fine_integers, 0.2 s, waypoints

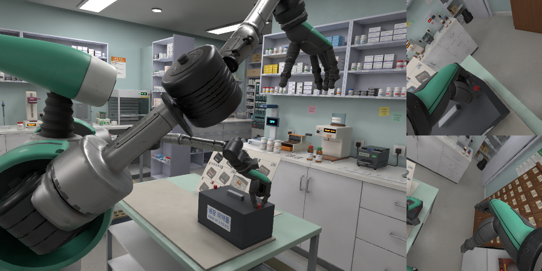R 568 -135 556, 0 0 -100, 100 0 0, 96, tips 15 -12 123, 21 106 124, 4 106 125, -13 107 122, -28 104 102. L 631 100 155, 0 -1 -100, -100 -1 0, 4, tips 15 -34 125, 15 -61 126, 7 -44 74, -10 -41 66, -21 -39 60. Base. Camera 96 -665 523, 38 91 -15, 93 -38 4
56805,-13502,55637,-22169,-22211,49,9600,1495,-1203,12307,2111,10564,12424,395,10632,12533,-1254,10667,12163,-2815,10435,10223,63115,9957,15508,22265,-22136,86,360,1492,-3396,12478,1546,-6122,12552,650,-4390,7422,-976,-4057,6582,-2149,-3916,5964,0,0,0

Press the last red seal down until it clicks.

56801,-13515,55616,-22206,-22201,12,9600,1492,-1200,12307,2112,10562,12425,393,10631,12533,-1256,10666,12164,-2816,10434,10224,63068,9980,15414,22272,-22137,79,49,1552,-3886,12297,1660,-5495,12393,669,-4404,7137,-976,-4057,6282,-2049,-3916,5664,-11,-2,-2
